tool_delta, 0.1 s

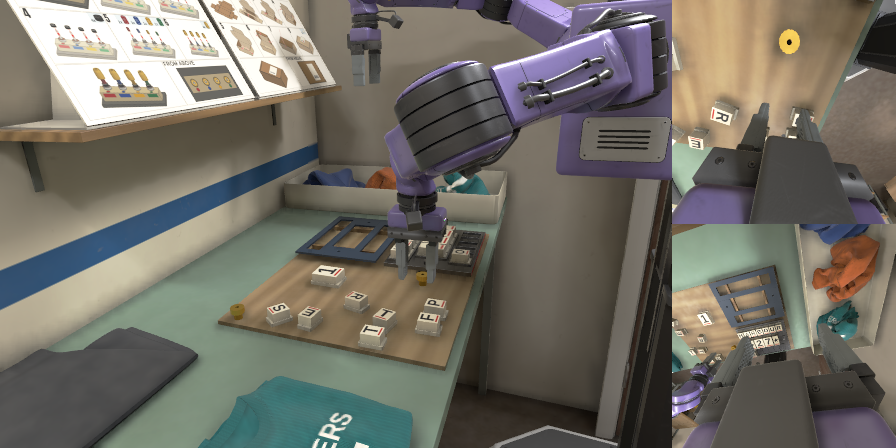R 78 53 1258, 0 100 0, 44 0 90, 94. L 128 375 776, 0 100 0, 92 0 -39, 42. Base. Camera 452, -2 33 94, 100 5 0

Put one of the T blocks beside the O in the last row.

R500500500 L411477500500499500500 B500500500
